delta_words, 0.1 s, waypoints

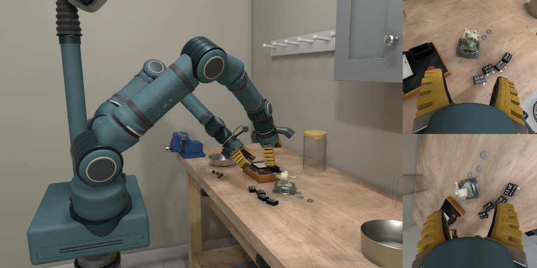R 254 310 1193, 34 87 35, -38 47 -80, 74. L 179 368 1314, 66 69 -28, -39 0 -92, 75. Camera 473, -1 19 98, 100 3 0

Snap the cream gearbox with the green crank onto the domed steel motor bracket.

R left 4 up 5 near 5 tipaway 0 close 1 L left 8 up 2 away 4 tipleft 1 close 1
